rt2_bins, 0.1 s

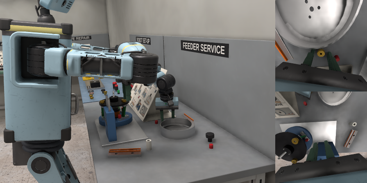R 321 -40 182, -1 1 -100, 17 -99 -1, 23. L 531 3 20, 5 12 -99, -93 37 0, 41. Base. Camera 101 -1165 494, 23 94 -24, 97 -25 -6

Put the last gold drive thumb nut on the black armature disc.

0 128 128 128 128 128 128 202 129 128 134 123 130 128 160 128 128 128
